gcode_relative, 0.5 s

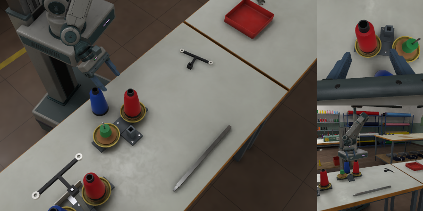R 409 -195 207, 64 -5 -77, -7 -100 1, 74. Base. Camera 911 -770 1264, -23 46 -86, 89 46 0

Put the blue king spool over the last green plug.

G91 G1 X-73.4 Y-34.6 Z-31.5 A0.5 B3.6 C15.2 S75.7
